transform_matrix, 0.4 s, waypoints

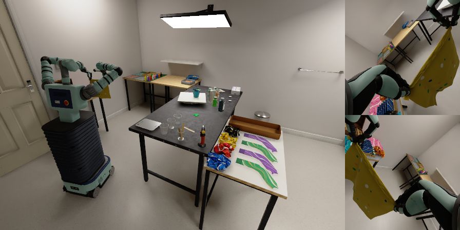R 511 -98 1131, 0 0 -100, 98 22 0, 0, tips 12 29 105, 18 40 105, 4 41 105. L 511 106 1130, 0 0 -100, -98 20 0, 0, tips 12 -33 105, 18 -41 105, 4 -39 106. Base. Camera -1155 -1265 1615, 87 19 -45, 22 -98 0
right matrix: -0.215 0.977 -0.001 0.511 0.977 0.215 0.002 -0.098 0.002 -0.001 -1.000 1.131; gripper: 0.000; thumb: 0.012 0.029 0.105; index: 0.018 0.040 0.105; middle: 0.004 0.041 0.105
left matrix: -0.197 -0.980 -0.003 0.511 -0.980 0.197 0.001 0.106 -0.001 0.003 -1.000 1.130; gripper: 0.000; thumb: 0.012 -0.033 0.105; index: 0.018 -0.041 0.105; middle: 0.004 -0.039 0.106
base: 0.000 0.000 0.000

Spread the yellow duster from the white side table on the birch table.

right matrix: -0.216 0.977 0.001 0.510 0.977 0.216 0.002 -0.098 0.002 0.001 -1.000 1.132; thumb: 0.016 0.059 0.090; index: 0.015 0.022 0.095; middle: 0.004 0.031 0.100
left matrix: -0.198 -0.980 0.000 0.509 -0.980 0.198 0.002 0.107 -0.002 0.000 -1.000 1.130; thumb: 0.016 -0.062 0.090; index: 0.015 -0.024 0.096; middle: 0.005 -0.029 0.099
base: 0.063 0.003 -0.136
